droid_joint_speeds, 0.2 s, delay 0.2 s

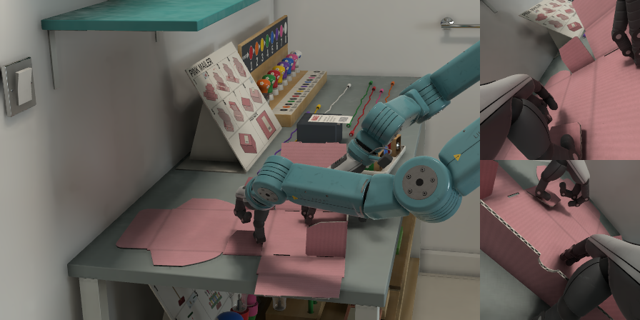R joints 55 21 -76 104 19 -86 73, 460 -37 20, -6 -1 -100, 100 5 -6, 96, tips 16 -7 123, 21 106 124, 4 107 125. L joints 51 12 -38 56 69 -47 -46, 626 59 22, 16 -22 -96, -56 78 -28, 29, tips 16 -17 107, 16 -77 108, 6 -43 75. Torso joints 322. Base. Camera 331 1531 653, 20 -93 -30, -98 -20 -3

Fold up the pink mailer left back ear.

[0.00, 0.00, 0.00, 0.00, 0.00, 0.00, 0.00, 0.01, 0.000, 0.000, 0.000, 0.000, 0.000, 0.000, 0.000, 0.000, 0.000, 0.09, 0.17, 0.02, 0.34, -0.04, -0.26, 0.26, 0.71, 0.000, 0.000, 0.000, 0.000, 0.000, 0.000, 0.000, 0.000, 0.000, 0.000, 0.000, 0.000, 0.00]
